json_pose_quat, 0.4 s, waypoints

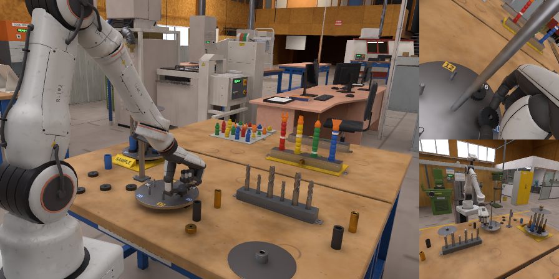R 562 -92 44, 0 0 -100, 90 -43 0, 18, tips 24 39 154, 25 93 156, 9 64 89, -15 60 80, -31 59 72. Base. Camera -402 -498 539, 91 30 -28, 32 -95 3
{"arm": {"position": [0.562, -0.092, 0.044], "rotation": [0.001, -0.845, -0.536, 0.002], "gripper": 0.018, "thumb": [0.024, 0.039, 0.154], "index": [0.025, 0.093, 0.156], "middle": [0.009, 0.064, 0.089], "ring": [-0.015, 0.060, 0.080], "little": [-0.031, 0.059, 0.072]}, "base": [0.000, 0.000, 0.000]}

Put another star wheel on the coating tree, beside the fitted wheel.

{"arm": {"position": [0.562, -0.092, 0.035], "rotation": [0.001, -0.845, -0.535, 0.001], "gripper": 0.003, "thumb": [0.025, 0.050, 0.151], "index": [0.026, 0.084, 0.152], "little": [-0.030, 0.059, 0.072]}}
